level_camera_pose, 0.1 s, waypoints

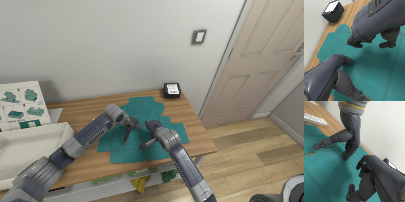R -11 622 385, -10 97 23, -41 -25 88, 29, tips 16 16 107, 16 77 108, 6 44 74, -10 40 66, -22 39 59. L -113 628 390, -12 98 -19, -49 -22 -85, 96, tips 15 12 123, 21 -106 124, 4 -109 125, -13 -107 122, -28 -104 102. Base. Camera 659, 0 69 72, 100 0 0
R497656346490597523459475588029t500500500i500500500m500500500r500500500l500500500 L472657348488598481451478415096t500500500i500500500m500500500r500500500l500500500 B500500500

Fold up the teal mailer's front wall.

R498656341490597522459475588028l501499500 L472658348484595472453468417096m499489498
